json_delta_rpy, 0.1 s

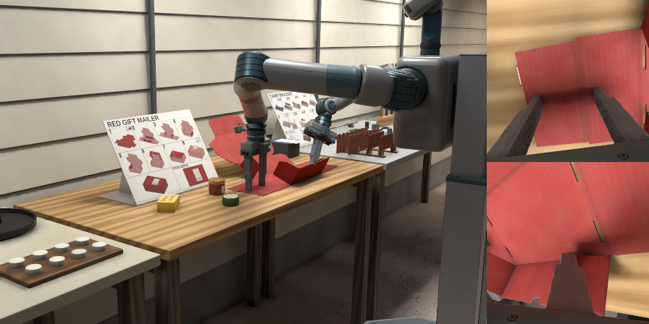R 512 -81 42, -7 56 -82, -54 -72 -44, 0. L 577 227 15, 0 0 -100, 0 -100 0, 76. Base. Camera -547 1949 534, 55 -81 -21, -82 -57 0

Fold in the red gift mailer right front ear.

{"right": {"position": {"x": 8.8, "y": -14.0, "z": 7.2}}}
